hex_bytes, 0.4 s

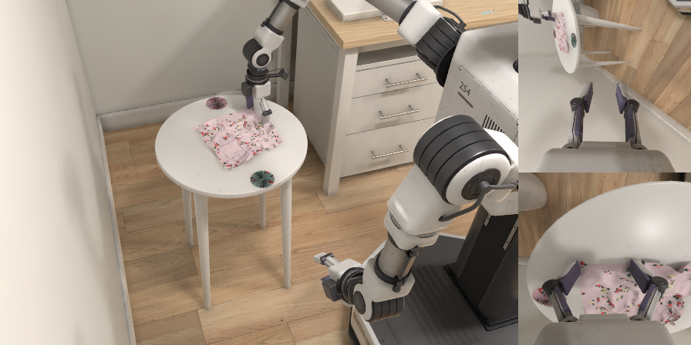R -4 1039 1334, 0 100 0, 52 0 -85, 88. L 139 925 667, -30 62 72, 32 78 -54, 40. Camera 1662, 0 70 72, 100 0 0

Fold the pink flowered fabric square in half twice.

7F88086B87F28007FF08E8037FF80080080080095C
